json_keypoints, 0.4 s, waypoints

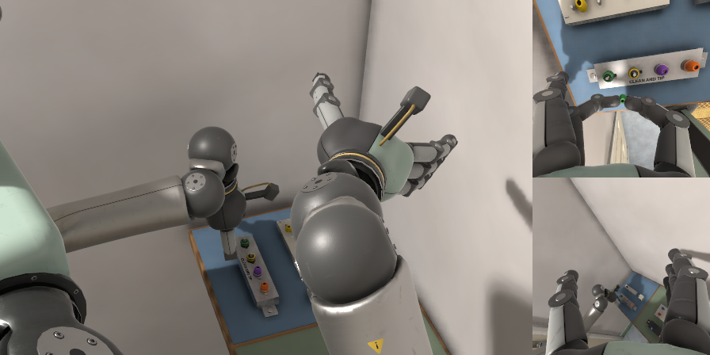R 503 -108 1346, 73 62 -29, 50 -77 -40, 126, tips 0 -75 145, 23 74 147, 0 74 147, -23 74 147. L 519 242 824, 12 -2 -99, -46 -89 -4, 4, tips 0 13 128, 23 -79 145, 0 -9 130, -23 -88 141. Base. Camera 16 -624 1902, 41 62 -67, 84 -55 1
{"right": {"points": [415.7, -182.5, 1380.6, 467.0, -51.9, 1374.6, 539.4, -164.7, 1316.4], "thumb": [0.0, -75.3, 145.1], "index": [23.0, 73.6, 146.7], "middle": [0.0, 73.6, 146.7], "ring": [-23.0, 73.6, 146.7]}, "left": {"points": [504.7, 244.2, 943.5, 513.6, 231.4, 823.9, 524.7, 252.8, 824.9], "thumb": [0.0, 13.2, 128.4], "index": [23.0, -79.3, 144.7], "middle": [0.0, -8.6, 129.9], "ring": [-23.0, -87.6, 140.9]}, "base": [0.0, 0.0, 0.000]}

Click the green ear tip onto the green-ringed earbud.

{"right": {"points": [415.9, -182.2, 1380.7, 467.2, -51.6, 1374.4, 539.6, -164.5, 1316.4]}, "left": {"points": [524.2, 253.5, 950.9, 533.0, 243.2, 831.2, 546.5, 257.8, 832.6], "thumb": [0.0, 7.2, 125.3], "index": [23.0, -77.7, 145.1], "middle": [0.0, -1.3, 125.6], "ring": [-23.0, -87.4, 141.4]}}
